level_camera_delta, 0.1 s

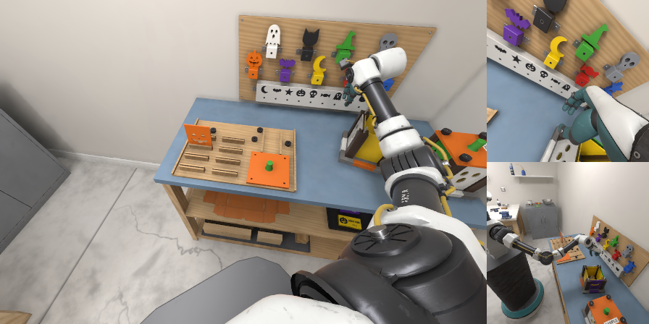R 404 430 663, -2 100 8, 28 -7 96, 26, tips 15 26 124, 24 68 125, 6 67 125, -9 40 66, -21 39 59. Base. Head -29 49. Camera 641, 1 78 63, 100 -1 0

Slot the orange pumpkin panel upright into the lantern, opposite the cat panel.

R500499497500500500499t500499500i500500500m500500500r500500500l500499499 B497525527 E500499
